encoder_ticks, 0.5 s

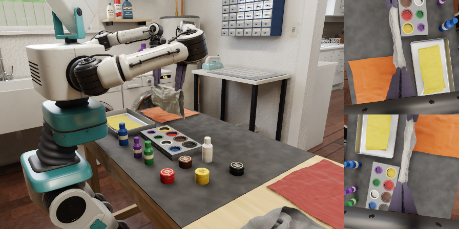R joints 106 29 -90 85 -68 98 -29, 469 -112 199, -12 11 -99, 99 -5 -12, 2. L joints 105 23 -89 79 -67 96 -34, 479 70 200, -13 -15 -98, -99 5 12, 2. Torso joints 320. Base. Camera -216 -977 448, 57 76 -31, 79 -61 -3
3254,2381,1025,3010,1279,3158,1716,2,3246,2311,1030,2943,1291,3137,1659,2,320,0,0,2048

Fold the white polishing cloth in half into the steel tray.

3254,2321,1041,3064,1324,3141,1836,5,3262,2436,1025,3085,1336,3167,1686,5,320,0,0,2048
